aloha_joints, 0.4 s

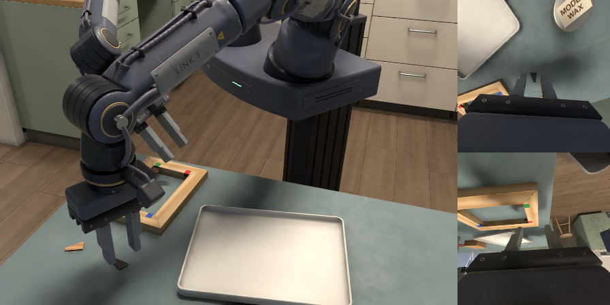R joints -8 88 54 60 -38 61 -74, 442 240 858, -37 54 -76, -82 -57 0, 46. L joints 25 61 11 45 -30 69 -92, 620 426 844, 0 -1 -100, 99 14 0, 30. Torso joints 516. Camera 761 927 1316, -46 -71 -53, -84 54 0
[0.431, 1.068, 0.191, 0.789, -0.527, 1.211, -1.613, 0.27, -0.141, 1.544, 0.941, 1.050, -0.666, 1.064, -1.287, 0.42, 0.516]

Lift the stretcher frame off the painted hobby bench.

[0.440, 1.102, 0.182, 0.793, -0.535, 1.165, -1.609, 0.24, -0.135, 1.595, 0.920, 1.026, -0.676, 1.038, -1.322, 0.36, 0.516]
